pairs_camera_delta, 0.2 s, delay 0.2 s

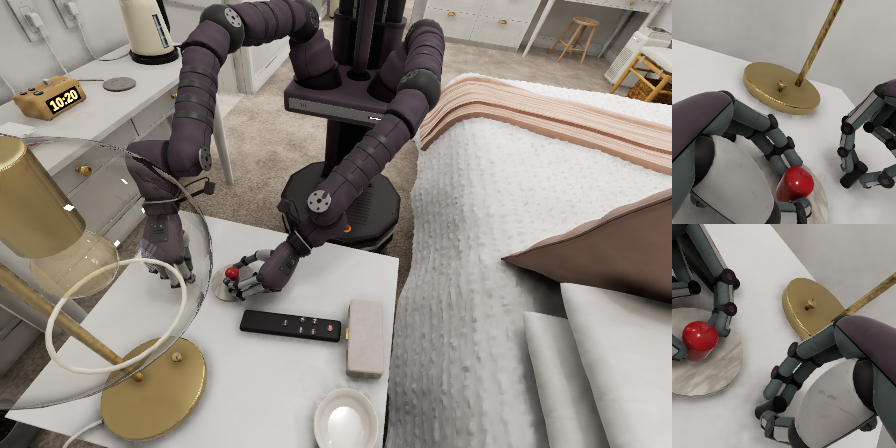R -329 107 681, -9 66 74, 19 74 -64, 9, tips 15 28 140, 24 51 141, 6 52 141, -9 32 70, -22 32 63. L -228 116 689, -89 25 39, 8 -74 67, 26, tips 15 -18 140, 24 -59 142, 7 -59 141, -9 -32 70, -22 -32 63. Camera 1298, 8 -67 -74

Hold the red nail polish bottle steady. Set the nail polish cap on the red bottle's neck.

R: position x=+1 y=-7 z=-7 rotation rx=-0.3 ry=-0.7 rz=-0.8 grip=-9 thumb thumb_x=+2 thumb_y=+20 thumb_z=-7 index index_x=-2 index_y=-10 index_z=-5 middle middle_x=-1 middle_y=-11 middle_z=-7 ring ring_x=+0 ring_y=+0 ring_z=-5 little little_x=+0 little_y=+1 little_z=-5 | L: position x=+1 y=-5 z=-4 rotation rx=-0.5 ry=+0.3 rz=+0.3 grip=-18 thumb thumb_x=+2 thumb_y=-28 thumb_z=-8 index index_x=-3 index_y=+15 index_z=-6 middle middle_x=-1 middle_y=+12 middle_z=-6 ring ring_x=+0 ring_y=+0 ring_z=-4 little little_x=+0 little_y=+0 little_z=-3
